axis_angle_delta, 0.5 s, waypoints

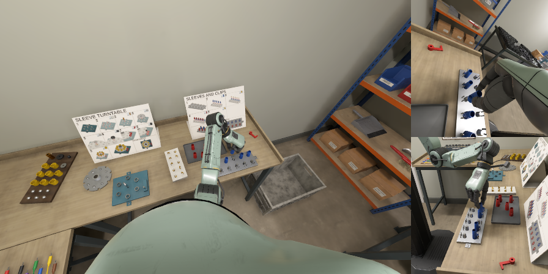R 537 -329 124, -1 2 -100, -46 -89 -1, 6, tips 19 38 148, 21 72 150, 8 54 76, -13 51 67. Base. Head -17 52. Camera 102 -22 884, 59 -18 -79, -29 -96 0

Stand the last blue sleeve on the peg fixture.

position: -1.4 -1.0 -3.8; rotation: -0.30 0.05 -0.95 9.2; gripper: 0.0; thumb: 0.1 0.8 -0.2; index: 0.1 -0.8 -0.3; middle: 0.0 0.0 0.0; ring: 0.0 -0.1 0.1
base: 0.0 0.0 0.0
